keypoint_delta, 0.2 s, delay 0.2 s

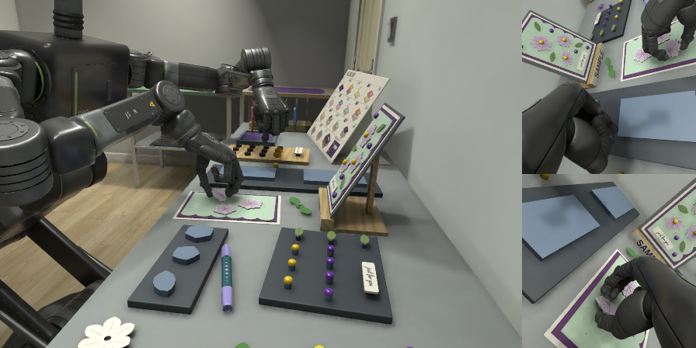R -84 304 771, 5 100 -3, 99 -4 16, 25, tips 15 27 124, 24 67 125, 7 67 125, -10 40 66, -21 39 59. L 18 232 945, 0 100 0, -42 1 91, 0, tips 21 -44 80, 17 -48 124, 7 -44 74, -10 -40 66, -22 -39 60. Base. Camera 325, 1 32 95, 100 -3 0

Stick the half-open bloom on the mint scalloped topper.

R504500500487501498512500502t500493499i500505500m500505500r500500500l500500500 L500500500t500500500i500501500m500500500r500501501l500500500 B500500500
